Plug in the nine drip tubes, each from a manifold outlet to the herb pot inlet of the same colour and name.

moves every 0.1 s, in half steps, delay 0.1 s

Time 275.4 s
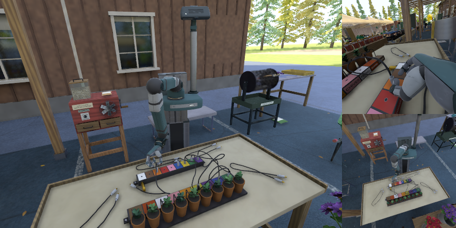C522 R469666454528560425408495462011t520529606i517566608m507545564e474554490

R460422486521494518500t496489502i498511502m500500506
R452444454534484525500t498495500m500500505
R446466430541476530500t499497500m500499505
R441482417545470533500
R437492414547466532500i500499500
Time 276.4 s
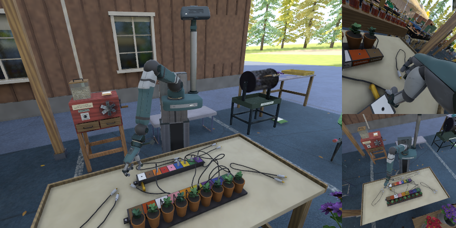C522 R442659427510598485438494421033t516514610i515580611m507544574e471530500

R480544478513486507500
R490522490506494503500
R496508497
hold
R500500502500500500500
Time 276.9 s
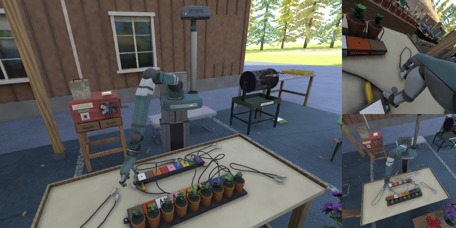C522 R438667423506600494446498416033t516514610i515580611m507544574e468541496

hold
R502500502502498500500t500497504i500505507
R508500514507492503500t500494510i500507511
R513500527513482507500t499493511
R520500545522470510500i500503505
R527502558530460514500
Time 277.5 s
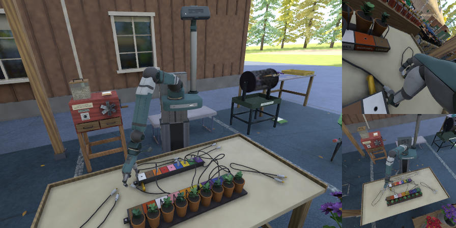C522 R440667428503600501453502412044t515507620i515587621m507544574e469539496

R529508561532458512500
R526520554529462510500t500499500
R515536536519474506500
R507548518510488502500
R503542505
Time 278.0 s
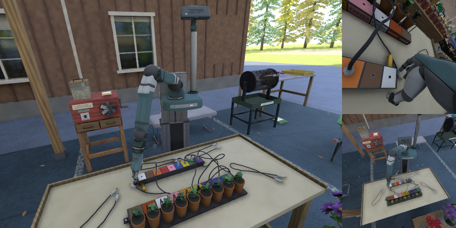C522 R445672441490597522481520404046t515505621i515588622m507544574e470537497

R500528500
R493514497t499500500
R481504492500502500500
R472500486500504500500
R466500485500504500500
